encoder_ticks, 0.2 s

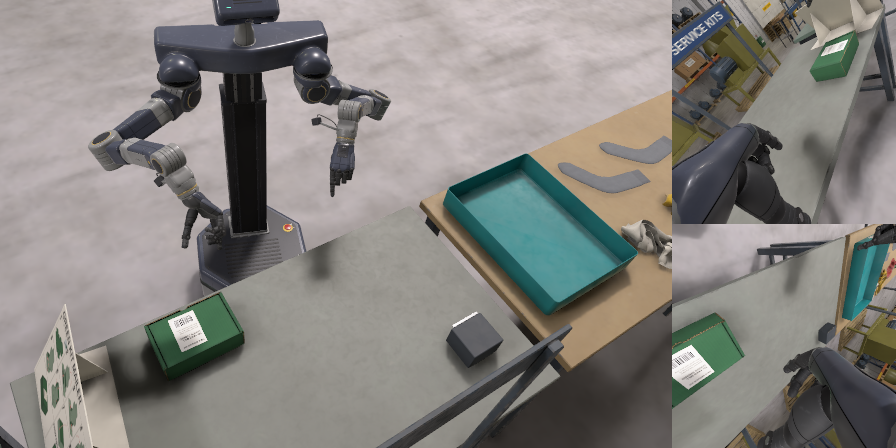R joints 41 87 -62 80 82 -75 -95, 639 -189 343, 82 -15 -56, -19 85 -50, 69, tips 15 -5 125, 19 98 126, 4 61 114, -12 46 101, -20 37 81. L joints 96 61 -77 138 68 -76 13, 362 241 222, 13 -4 -99, -93 34 -14, 61, tips 15 5 125, 15 -99 125, 6 -44 75, -10 -40 66, -22 -39 59. Torso joints 589. Base. Camera 1540 -150 1528, -60 21 -77, 22 97 9
2516,3041,1347,2955,2978,1190,962,69,15,-5,125,19,98,126,4,61,114,-12,46,101,-20,37,81,3145,2743,1176,3617,2816,1185,2197,61,15,5,125,15,-99,125,6,-44,75,-10,-40,66,-22,-39,59,589,0,0,2048

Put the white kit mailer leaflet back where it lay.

2516,3041,1347,2956,2978,1190,963,96,15,-12,123,21,106,124,4,99,126,-15,99,124,-28,97,106,3145,2743,1176,3617,2816,1185,2198,60,15,5,125,15,-99,125,6,-44,75,-10,-40,66,-22,-39,60,589,0,0,2048
